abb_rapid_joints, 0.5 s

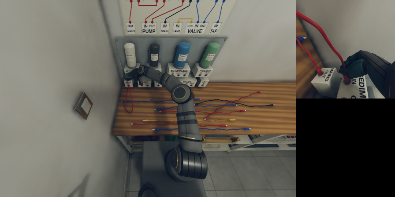R joints 7 65 58 60 -17 28 -81, 635 319 996, 52 16 -84, -2 99 17, 0, tips 16 36 103, 19 44 104, 6 48 105. Torso joints 571. Base. Head 0 52. Camera 10 160 1536, 62 0 -79, 0 -100 0
MoveAbsJ [7.2,65.2,58.0,60.3,-17.4,28.5,-81.0], vmax, fine, tool0;
g_MoveTo 0.0;
Set_thumb [16.5,35.9,102.9];
Set_index [19.0,44.3,104.0];
Set_middle [6.4,47.9,105.0];
Set_torso [571.1];
Set_base [0.0,0.0,0.0];
Set_head [0.0,52.1];

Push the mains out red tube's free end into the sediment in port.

MoveAbsJ [6.7,66.7,57.9,56.7,-17.5,29.8,-82.1], vmax, fine, tool0;
g_MoveTo 0.2;
Set_thumb [13.4,42.0,101.0];
Set_index [19.0,41.6,103.2];
Set_middle [4.8,41.1,103.1];
Set_base [-0.2,0.0,0.0];
